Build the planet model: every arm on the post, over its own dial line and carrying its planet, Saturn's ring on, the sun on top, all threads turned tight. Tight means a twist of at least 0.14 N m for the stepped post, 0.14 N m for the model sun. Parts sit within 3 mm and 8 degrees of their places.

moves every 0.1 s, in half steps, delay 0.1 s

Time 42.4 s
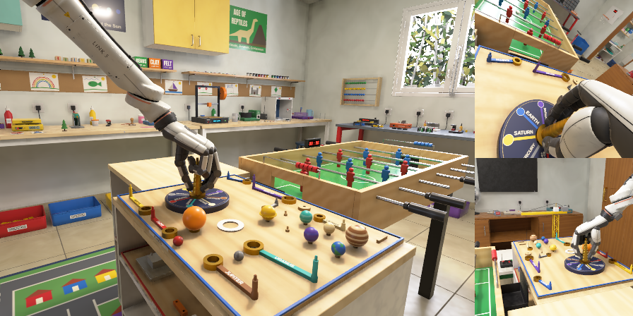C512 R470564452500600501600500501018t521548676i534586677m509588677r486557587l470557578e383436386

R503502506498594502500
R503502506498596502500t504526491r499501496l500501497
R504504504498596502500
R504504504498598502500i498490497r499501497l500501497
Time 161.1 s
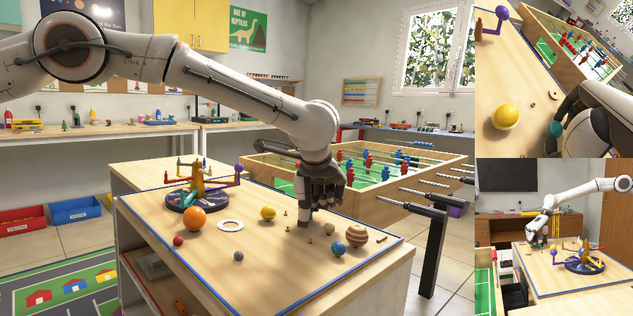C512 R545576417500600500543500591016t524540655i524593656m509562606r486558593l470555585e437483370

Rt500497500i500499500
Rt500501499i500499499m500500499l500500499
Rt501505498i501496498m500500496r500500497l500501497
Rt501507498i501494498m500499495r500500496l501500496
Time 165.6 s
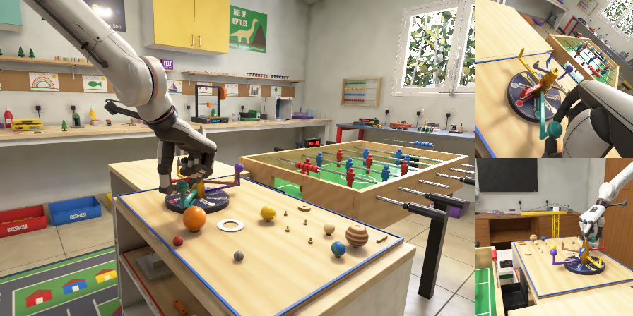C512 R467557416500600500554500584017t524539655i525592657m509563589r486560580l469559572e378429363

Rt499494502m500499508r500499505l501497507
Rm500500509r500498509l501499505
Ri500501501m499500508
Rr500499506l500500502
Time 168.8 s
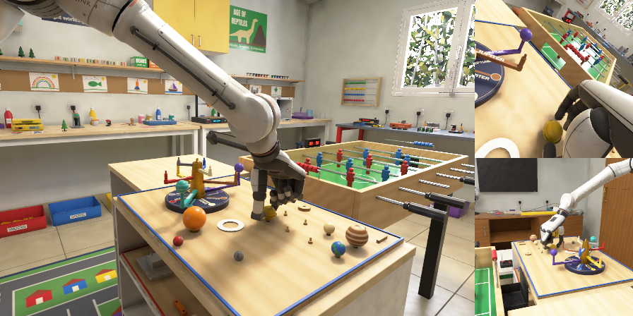C512 R521573420500600500554500584030t523531656i523602658m509562605r486557593l470555584e421457371

Rt500503498i500498498
Rt501505498i501496498
Ri501496499
Rt501503500i501495500
Rt500505500i500495500
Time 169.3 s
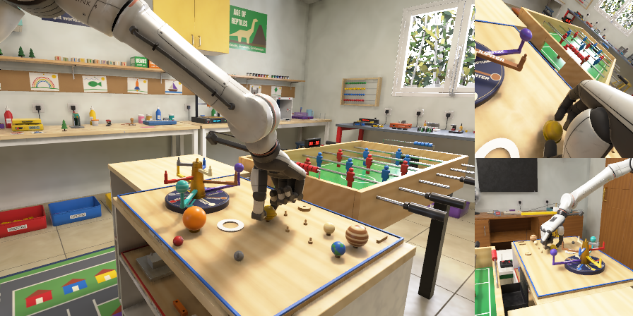C512 R521573420500600500554500584024t524535654i524598656m509562605r486557593l470555584e421457371

Ri500495500
Rt500503500i500495500
Rt500500499i500497498
Rt500504498i501494497m500500496r500501497l501501497
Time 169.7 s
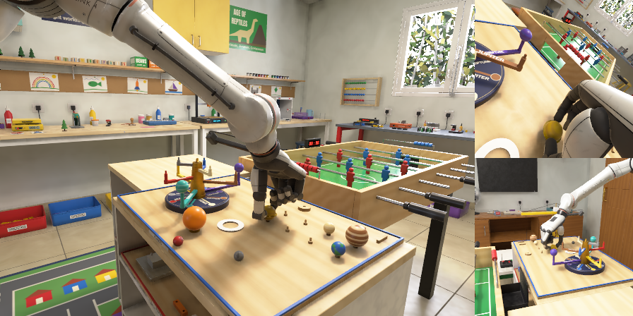C512 R521573420500600500554500584019t524538655i524595657m509562605r486557593l470555584e421457371

Rt501508497i502491496m500500495r500500496l501501496
R502500502m500500495r500500496
R502488502t501510497i501490496m500500495r500500496l501501496
R500470502m500500496r499500496
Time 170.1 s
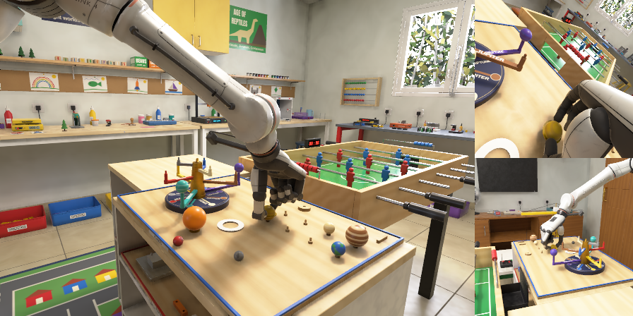C512 R521573420500600500554500584019t524537654i524594657m509562600r486557590l470556581e421457371

R500440502m500500496r499500496l500501497
R495416506m500500496r500501496l500500497
R482402520498506502500t501507498i501493498m501500496r500501496l500501497
R460406538494512503500t501504499i501496499m500501497r500502498
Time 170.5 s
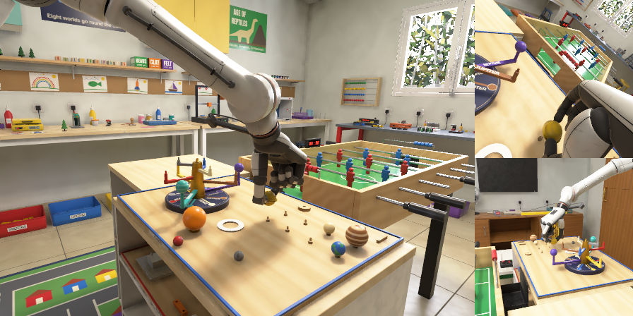C512 R520561420500600500554499584019t524537655i524594656m509562595r486557585l470558577e417452370

R435432561491518507500m500501501r499502500l500500501
R417462577489522509500m500500503r500501502
R410484583489524509500m500500504r500500503l501499503
R411490581489524509500m500500503
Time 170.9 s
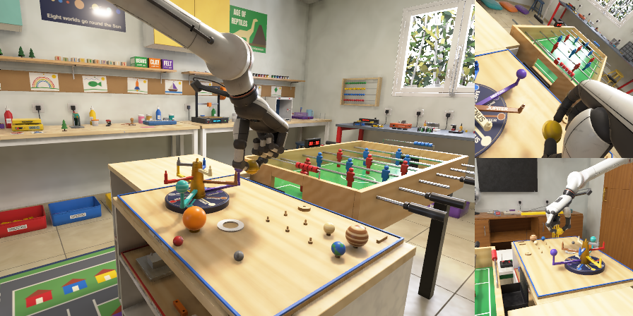C512 R507545431496600496565506576020t524537655i524594657m509562594r486559584l469558576e403442374

R411494581491524509500
R409496580493524507500
R411496577498524504500
R413494575500522500500
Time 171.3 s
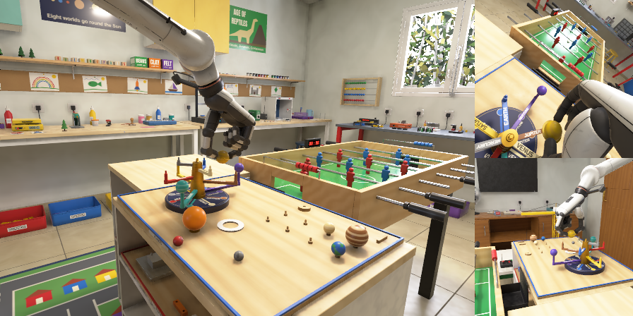C512 R487543448490599492577513562020t524537655i524594657m509562597r486559586l470557578e391437379

R416496571502522496500
R423498564505520492500
R427500560505520492500
R429502559505518492500
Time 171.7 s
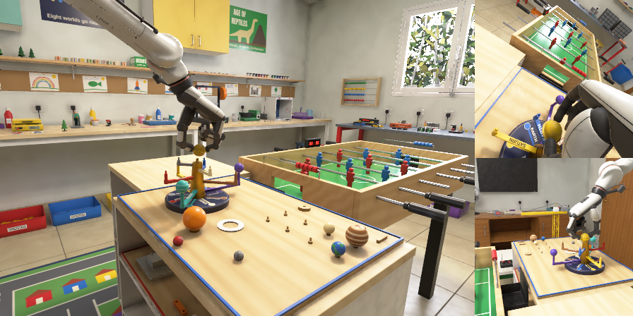C512 R470541463492600495587509549020t524537655i524594657m509562597r486559586l470557578e381433381

R429514559503518490500
R436524555503516490500
R455538539503512494500
R477542522
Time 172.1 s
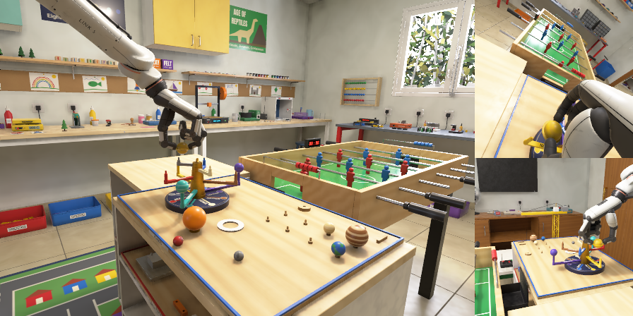C512 R455543475499600499593501537020t524537655i524594657m509562597r486559586l470557578e375433384

R493530509500502502500
hold
hold
hold
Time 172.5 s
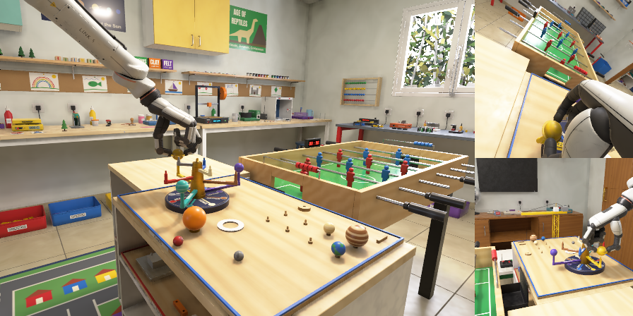C512 R452548478500600500594500534020t524537655i524594657m509562597r486559586l470557578e375434387

R502510498508500499500
R504516496514500498500
R502518496510500499500
R500518500504500500500
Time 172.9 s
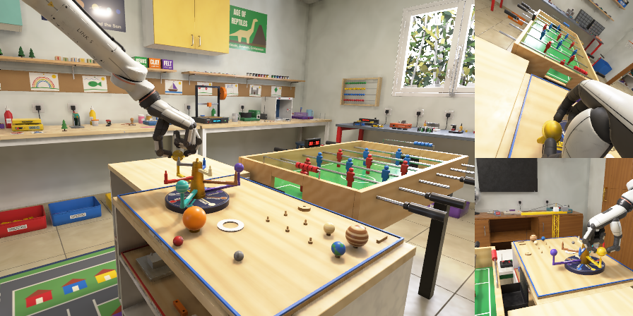C512 R452550477501600505594498534020t524537655i524594657m509562597r486559586l470557578e375433386

R500520502
R500518500
hold
R500504502
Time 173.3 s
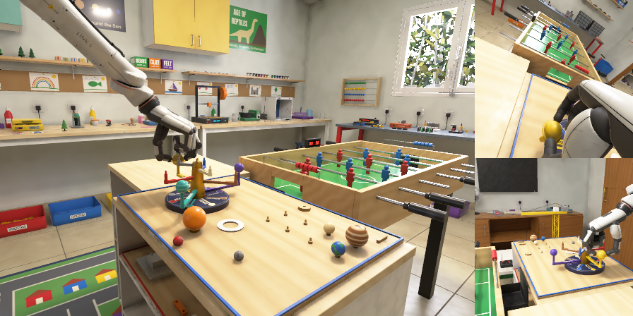C512 R452553477500600507594497534020t524537655i524594657m509562597r486559586l470557578e376434386

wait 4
Rt499502499i500498499
Rt501500500i500499500
Rt500499500i500501500
Rt500498500i500502500
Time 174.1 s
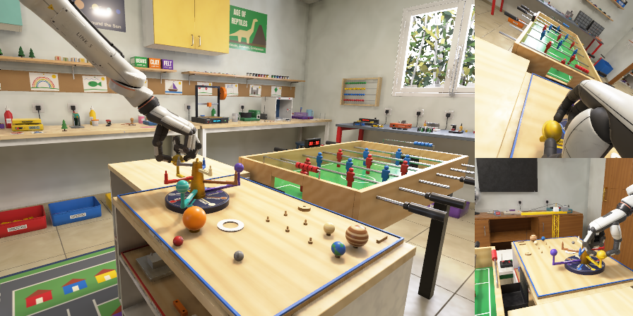C512 R452553477500600507594497534020t524537655i524594657m509562597r486559586l470557578e376434386

Rt500497500i500503500
Rt499497500i499504500
Rt498493507i498509505m500500503r500500503l500499502
Rt495494506i498508506m500499506l500498504
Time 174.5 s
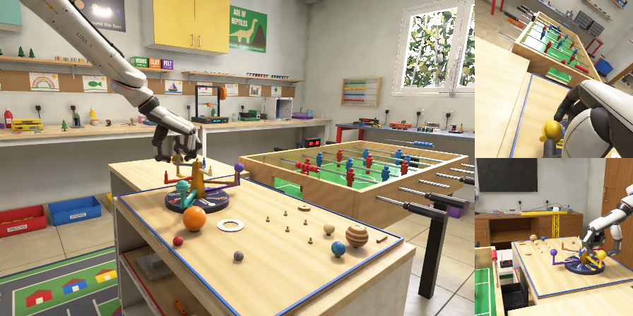C512 R452553477501600507594497534024t524534655i524597657m509562597r486559586l470557578e376434386

Rm500499506r500500503
Rm500500505r500500503l500500502
R500496504r500500503l501500503
R500480504t501500501
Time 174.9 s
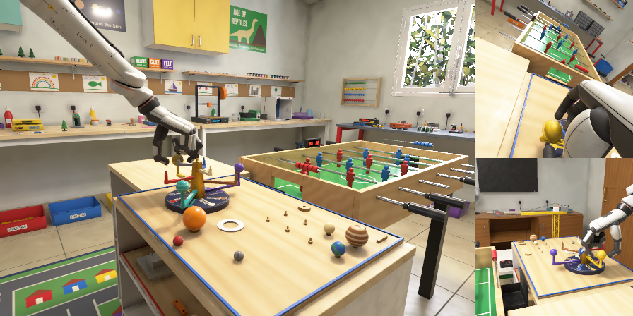C512 R452553477500600507594497534034t520528661i522605663m509561604r486558590l469555582e376434386

R504458500t502500500r500499502
R511436495l500500501
R535436478498502504500r500499501
R568456453495506508500
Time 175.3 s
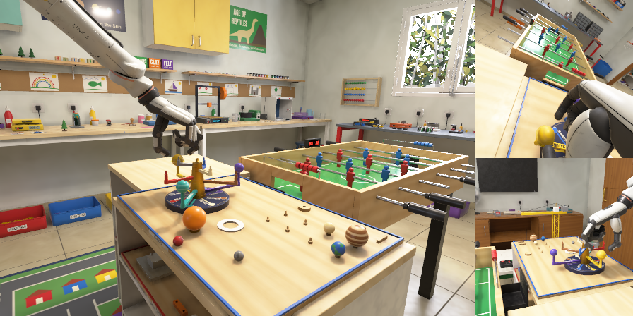C512 R453544476501600507594497534034t521528661i522605663m509562605r486558593l470555584e373432382

R594484436495506510500
R600508429495506510500
R603520427495506508500
R603522427495506508500
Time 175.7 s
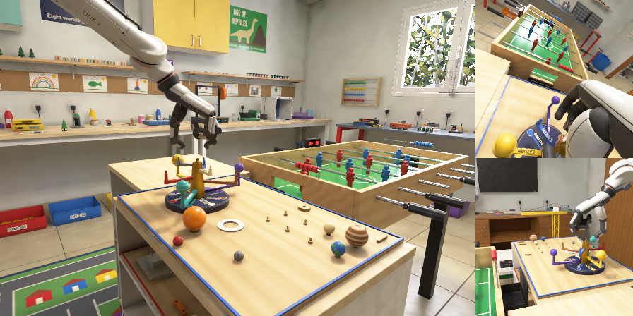C512 R470539463495600504595504530034t522528661i522605663m509562605r486557593l470555585e378432379

R603522427495508506500
R600522429495508506500
R601524427495506506500
R603524427496506504500
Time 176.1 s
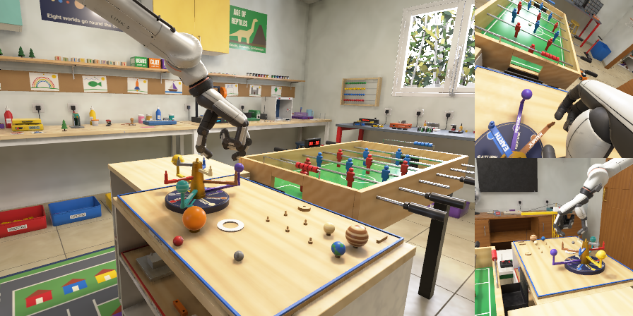C512 R491543446488599502596511525034t522528661i522605663m509562605r486557593l470555585e390437380

R601524427498508502500
R601524427498508498500
R599524426499508494500
R599522426499506490500
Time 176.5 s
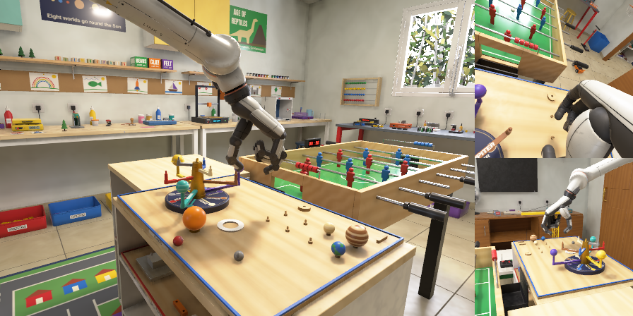C512 R513548429485599501597515520034t522528661i522605663m509562605r486557593l470555585e404444378

R599522426499506490500
R599524426497508490500
R599524426497508488500
R599524426499508488500
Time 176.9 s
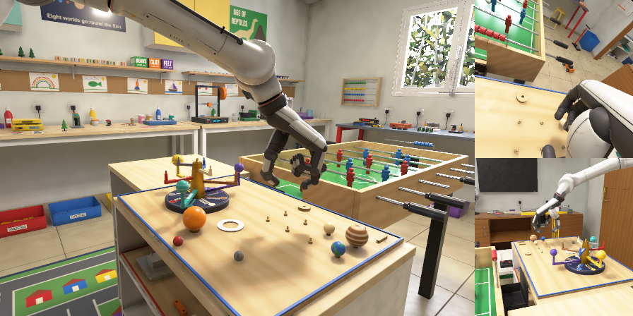C512 R535552412490599501598510515034t522528661i522605663m509562605r486557593l470555585e416453375

R596524428499506488500
R594526432497506488500
R583528443497506488500
R559528460
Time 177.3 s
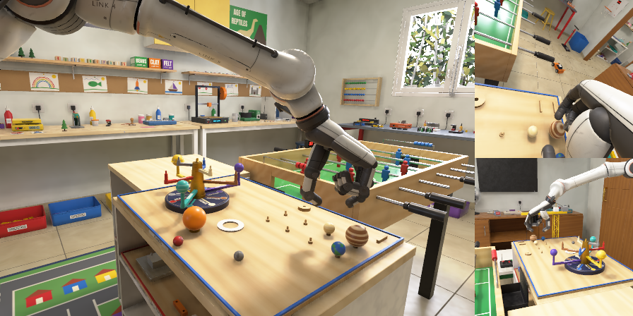C512 R556557395496600500599504511034t522528661i522605663m509562605r486557593l470555585e428465370

R534522480499504494500
R515510496
R504504504
hold
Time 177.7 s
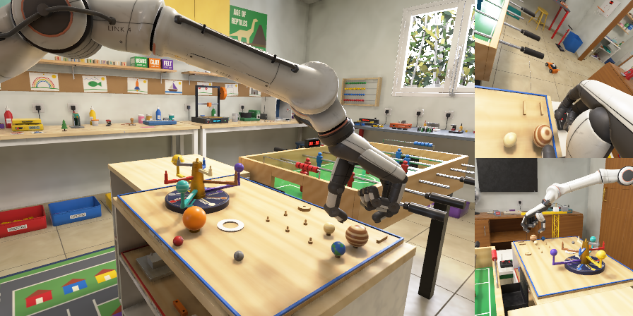C512 R564561389499600500600501508034t522528661i522605663m509562605r486557593l470555585e433473368

hold
hold
hold
hold
R501502506
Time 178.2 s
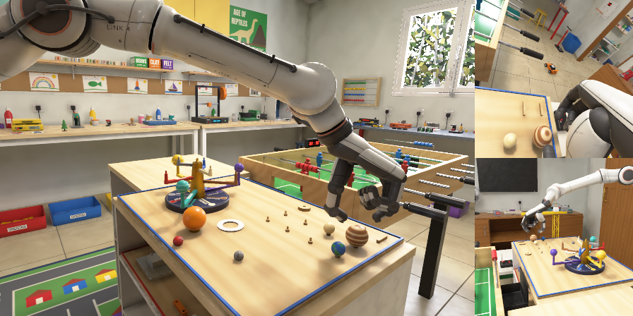C512 R564561389500600500600500508034t522528661i522605663m509562605r486557593l470555585e433472368

hold
hold
R500502502
R500506502
R502524502
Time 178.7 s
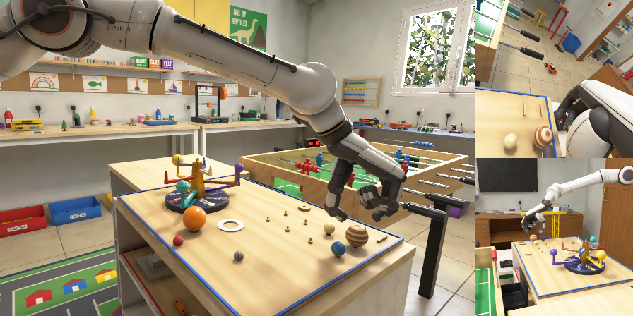C512 R565561389500600500600500508034t522528661i522605663m509562605r486557593l470555585e433473368

R502544502
R502552502
R500546502
R500536502
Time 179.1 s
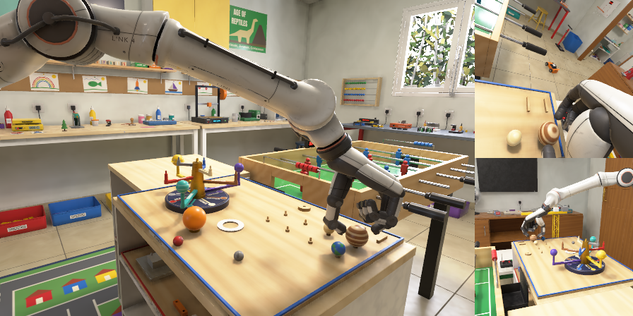C512 R565569389500600500600500508034t522528661i522605663m509562605r486557593l470555585e434475368

R500524502
R500514502
hold
hold
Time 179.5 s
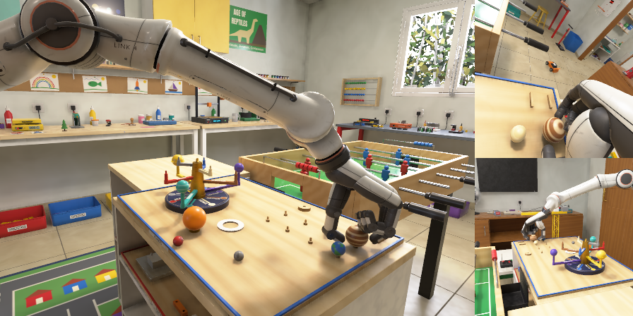C512 R565573389500600500600500508034t522528661i522605663m509562605r486557593l470555585e435477368

hold
Rt502505494i501495494
hold
Ri501496495
Rt500502498i500497498
Ri501495499
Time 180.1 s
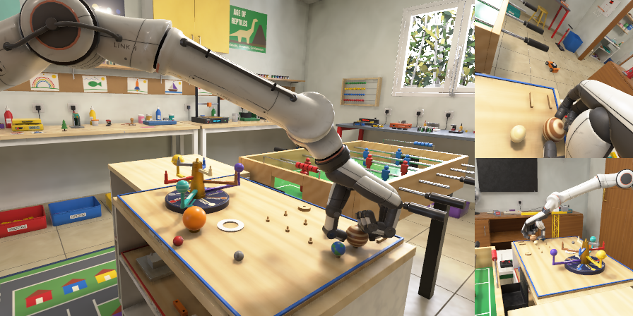C512 R565573389500600500600500508026t523533655i523600657m509562605r486557593l470555585e435477368

Rt500502500
Rt500498502i500500501
Rt500501501i500498499m500500499r500500499l500500498
Rt500505500i500495498m500499495r500500496l501500496
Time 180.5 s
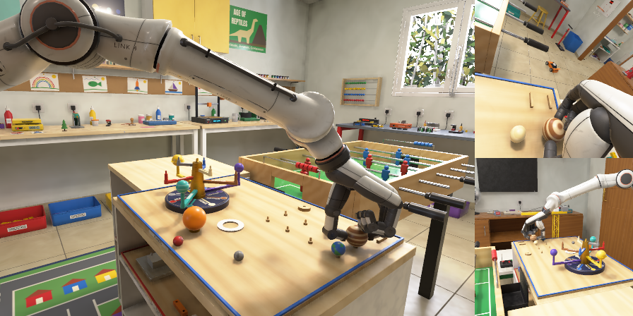C512 R565573389500600500600500508025t523533655i524597656m509562605r486557593l470555585e435477368

Rt500507498i501493497l501501496
R502496504m500500495r500500496l501501496
R502482504t501508496i501492498m500500495r500500496l501501496
R495468508r500500496
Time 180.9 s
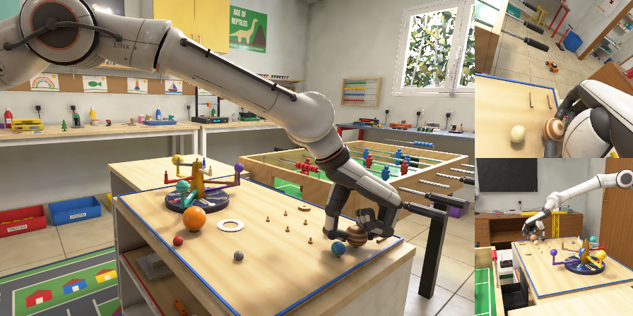C512 R565573389500600500600500508023t523534656i524596655m509561600r486557589l470556580e435477368

R484460514m500500496r499501496l500501497
R464460534500504500500t501507498m500500496r499501496l500501497
R437464559500508500500
R417468577500510502500m500501496r500501497l500501497
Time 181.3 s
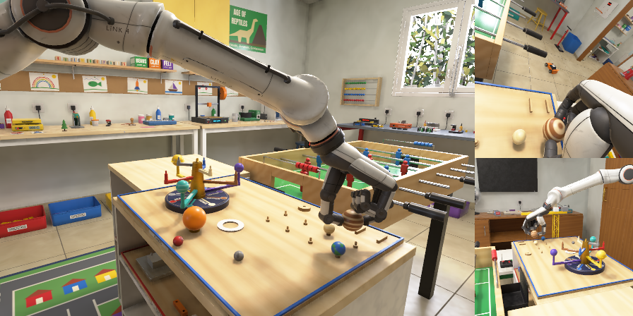C512 R561565393501600500600499507022t523535654i524596656m509562594r486558584l470558576e431470369

R408470584498510502500
R404472586498510502500
R404474586498510504500m500502498r500502498l500501499
R404476586498512504500
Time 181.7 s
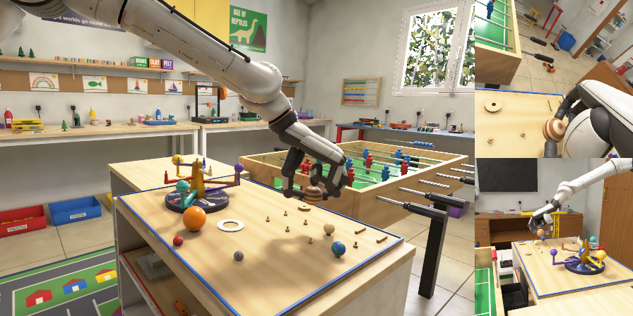C512 R542557409502600501600498499023t523535654i524596656m509562590r486559581l469559573e417454376

R406476586498510504500
R406476586500510504500
R404474588500510504500
R406478584498510504500
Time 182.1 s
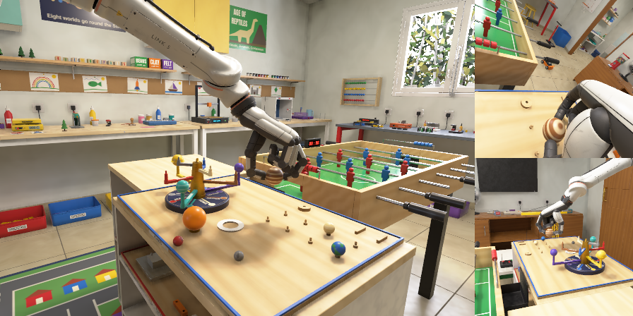C512 R522551428502600501600498491024t523535654i524596656m509564589r486560580l469559572e404445382

R410480583498510504500
R426490568500508504500
R449502547500506504500
R471508529
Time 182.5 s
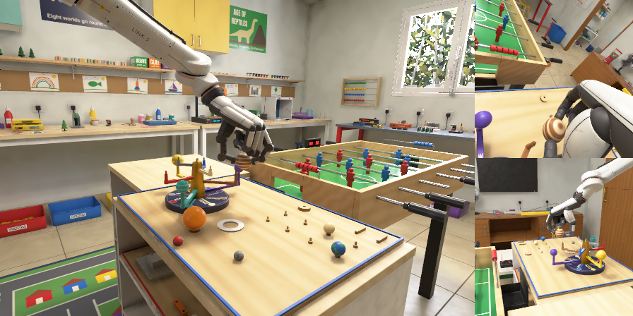C512 R503546444502600500599498484024t523535654i524596656m509564589r486560580l469559572e395441387

R490508515
hold
hold
R500502502
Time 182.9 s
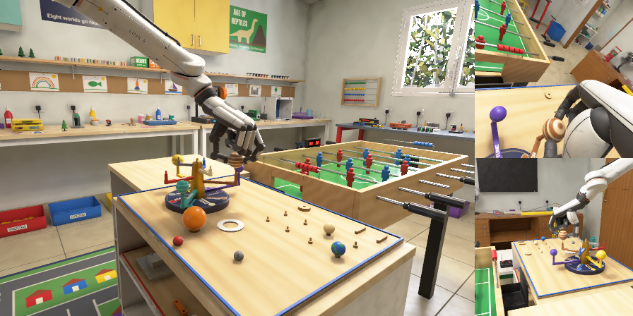C512 R499546447501600500598499482024t523535654i524596656m509564589r486560580l469559572e394442389

R500506502
R502512504
R502516504
R502516504
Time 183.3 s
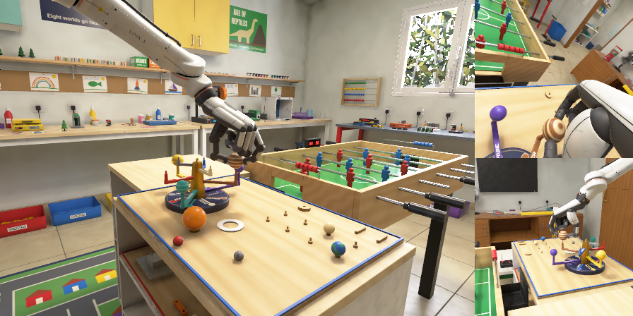C512 R499547447500600500598500482024t523535654i524596656m509564589r486560580l469559572e394442389

R500516502
R502518502
R502516502
hold
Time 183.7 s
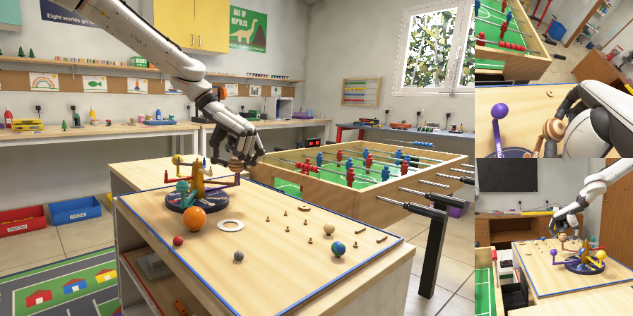C512 R499550447500600500598500483024t523535654i524596656m509564589r486560580l469559572e395443389

hold
hold
R500496504
R500488504
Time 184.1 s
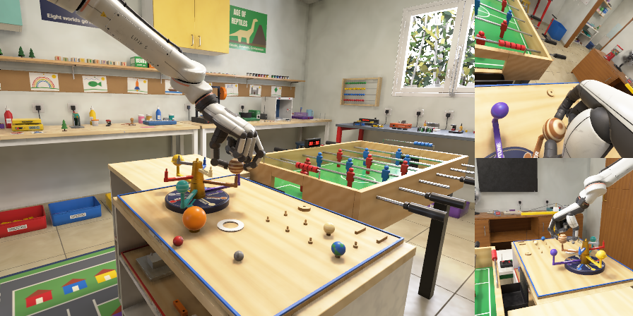C512 R499551447500600500598500482024t523535654i524596656m509564589r486560580l469559572e395443390

R500482502504500498500t501506499i502491497r499501499
R500484502506500499500
hold
hold
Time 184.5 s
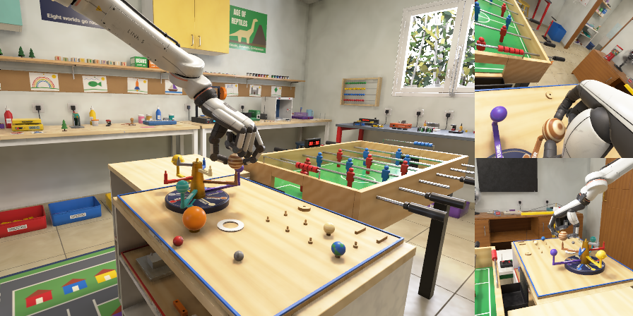C512 R499547447501600503598499483024t524534655i525595656m509564589r486561579l469560572e394441388

R502504502
hold
hold
hold
R502510502
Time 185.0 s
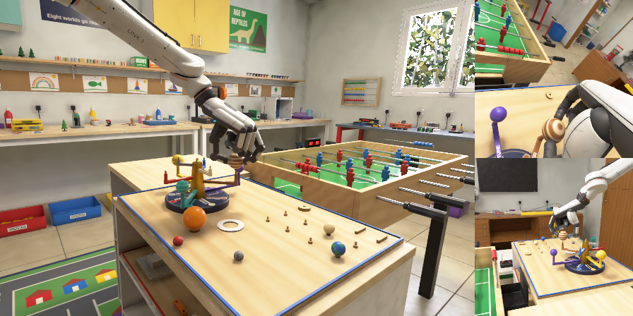C512 R499547447501600503598500482024t524534655i525595656m509564589r485561579l469560572e393441388

R504518502
R502524502
R502522502
hold
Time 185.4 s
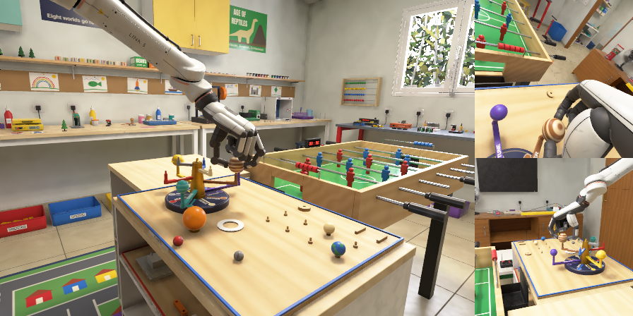C512 R499550447501600503598500483024t524534655i525595656m509564589r485561579l469560572e394442388

hold
hold
hold
Rt500506499i500494498
Rt500502499i500498499
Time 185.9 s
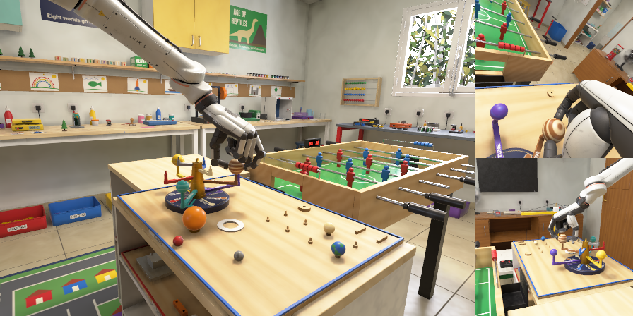C512 R500551447501600503598500483024t524534655i525595656m509564589r485561579l469560572e395442389

Rt500499500i500501500
Rt500499500
Rt500498500i500502500
Rt500498500i500502500
Rt500495505i499507503m500499503r500499502l500499502
